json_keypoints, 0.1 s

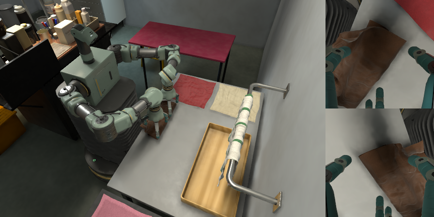R 469 -91 833, 0 0 -100, -52 85 0, 119, tips 0 -67 147, 58 34 147, -59 34 147. L 468 82 830, 0 0 -100, 48 88 0, 120, tips 0 68 147, 59 -34 147, -59 -34 147. Base. Camera 839 -732 1769, -31 61 -73, 91 41 -4
{"right": {"points": [469.5, -90.9, 953.4, 505.1, -150.4, 833.2, 432.9, -31.5, 833.5], "thumb": [0.0, -67.3, 146.9], "index": [58.0, 33.9, 146.9], "middle": [-58.8, 34.1, 147.0]}, "left": {"points": [468.2, 81.5, 950.5, 501.7, 143.0, 830.4, 434.3, 20.1, 830.5], "thumb": [0.0, 67.8, 146.7], "index": [59.0, -34.1, 146.9], "middle": [-59.1, -34.1, 146.9]}, "base": [0.0, 0.0, 0.000]}

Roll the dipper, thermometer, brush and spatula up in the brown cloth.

{"right": {"points": [470.8, -90.5, 951.1, 506.5, -150.2, 831.0, 434.0, -30.9, 831.2], "thumb": [0.0, -67.4, 146.8], "index": [58.3, 34.2, 146.9], "middle": [-59.1, 34.4, 146.9]}, "left": {"points": [469.1, 81.0, 948.2, 502.6, 142.5, 828.1, 435.1, 19.4, 828.3], "thumb": [0.0, 68.4, 147.1], "index": [58.9, -34.2, 147.0], "middle": [-59.0, -34.2, 147.0]}}
